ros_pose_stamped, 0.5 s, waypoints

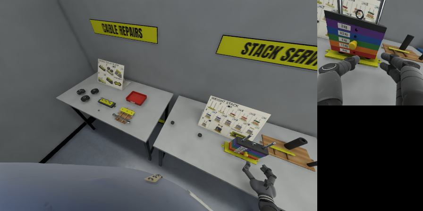R 549 -490 77, 96 -2 -27, 3 -98 18, 57, tips 0 -40 177, 15 39 178, -15 39 178. Base. Camera 122 24 883, 59 29 -75, 43 -90 -1
pose: {position: {x: 0.5487, y: -0.4897, z: 0.0771}, orientation: {x: 0.795, y: 0.064, z: 0.600, w: 0.063}}
gripper: {position: 0.0571}
thumb: {thumb_x: 0.0000, thumb_y: -0.0403, thumb_z: 0.1768}
index: {index_x: 0.0152, index_y: 0.0392, index_z: 0.1780}
middle: {middle_x: -0.0152, middle_y: 0.0394, middle_z: 0.1779}
base: {forward: 0.0000, left: 0.0000, turn_left: 0.000}

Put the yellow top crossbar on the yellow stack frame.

pose: {position: {x: 0.5925, y: -0.5638, z: 0.0719}, orientation: {x: 0.866, y: 0.249, z: 0.423, w: 0.096}}
gripper: {position: 0.0572}
thumb: {thumb_x: 0.0000, thumb_y: -0.0406, thumb_z: 0.1769}
index: {index_x: 0.0152, index_y: 0.0389, index_z: 0.1782}
middle: {middle_x: -0.0152, middle_y: 0.0401, middle_z: 0.1778}
